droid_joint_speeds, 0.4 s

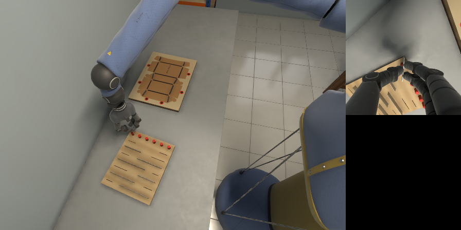R joints 94 22 -120 87 -61 6 -74, 821 -99 82, -1 2 -100, -65 -76 -1, 0, tips 0 -11 176, 15 10 177, -15 9 178. Torso joints 819. Base. Camera 495 257 904, 14 -48 -86, -97 -22 -4

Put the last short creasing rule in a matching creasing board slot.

[-0.03, 0.43, 0.06, 0.06, -0.03, -0.03, 0.45, 1.00, 0.000, 0.000, 0.000, 0.000, 0.000, 0.000, 0.000, 0.000, 0.000, -0.004, 0.000, 0.000, 0.000]
